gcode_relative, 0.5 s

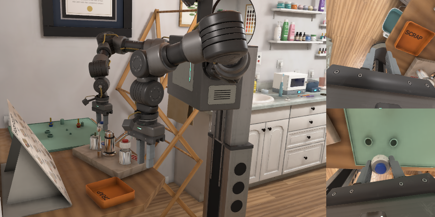R 412 -322 63, 0 0 -100, 43 -90 0, 43. L 401 374 165, 0 0 -100, 43 -90 0, 28. Base. Camera 663 1221 550, -34 -91 -24, -94 34 3

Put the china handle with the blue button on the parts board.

T1 G91 G1 X-0.5 Y-2.8 Z-35.6 A0.0 B0.0 C0.0 S32.6
